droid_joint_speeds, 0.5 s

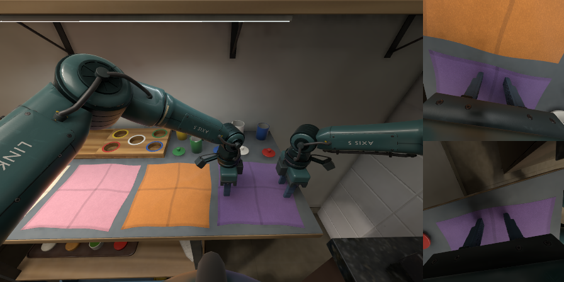R joints 102 46 -125 100 -85 64 142, 460 -249 13, -1 -1 -100, -100 3 1, 44. L joints 106 -8 -133 74 -56 54 154, 466 -51 13, 0 -1 -100, 100 -2 0, 45. Torso joints 402. Base. Head 0 38. Camera 115 0 482, 79 0 -61, 0 -100 0

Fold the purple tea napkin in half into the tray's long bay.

[-0.01, -0.01, 0.00, -0.01, 0.00, -0.01, 0.00, 0.60, -0.01, 0.00, -0.01, -0.01, 0.00, -0.01, 0.00, 0.60, -0.001, 0.000, 0.000, 0.000, 0.00, 0.00]
